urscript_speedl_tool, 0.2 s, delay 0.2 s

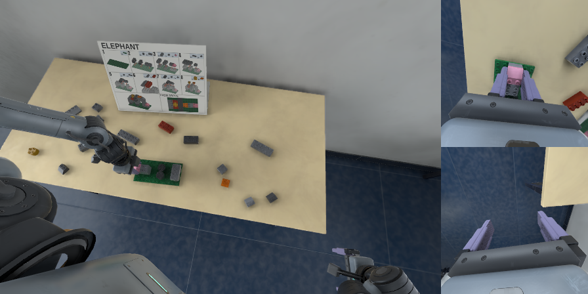R 366 725 -119, 0 100 0, 7 0 100, 94. L -344 816 228, 0 100 0, 11 0 99, 31. Base. Camera 862, 0 93 36, 100 0 0

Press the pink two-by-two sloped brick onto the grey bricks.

speedl(in_tool([0.000, 0.000, 0.000, 0.00, 0.00, 0.00]), a=5) # right
rq_move(0) # right
speedl(in_tool([0.000, 0.000, 0.000, 0.00, 0.00, 0.00]), a=5) # left
rq_move(131) # left
set_base([0.000, 0.000, 0.00])
